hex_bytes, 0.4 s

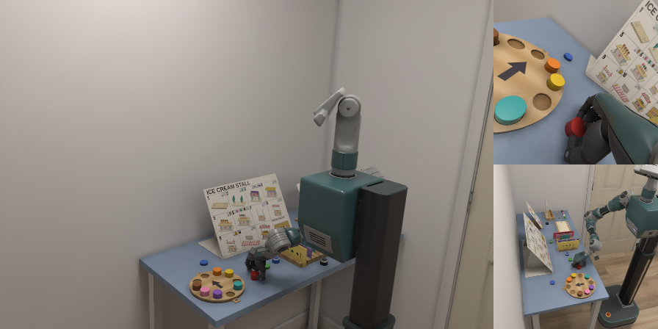R 66 903 1552, 0 100 1, -60 -1 80, 16, tips 17 25 108, 17 68 109, 7 44 75, -10 40 66, -22 39 60. Base. Camera 910, 1 28 96, 100 -4 0

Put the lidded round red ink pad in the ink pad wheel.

80180C7B5800800800FC97FA7DF7E77FB8077DA8008007DE8008077DD80B8007D8800800800
